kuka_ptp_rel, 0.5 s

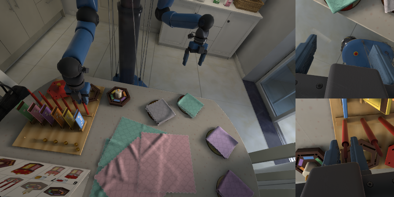R joints 8 18 74 0 -92 1, 543 -282 150, 0 0 -100, -15 -99 0, 22. L joints 29 -14 126 7 -99 -27, 365 340 243, 26 0 -97, 0 -100 0, 94. Torso joints 816. Base. Camera 965 -120 768, -55 22 -81, 16 98 15

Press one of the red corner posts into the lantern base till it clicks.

R: PTP_REL {A1 -0.01, A2 -0.01, A3 0.06, A4 0.00, A5 -0.04, A6 0.01}
R: GRIP(0.0)
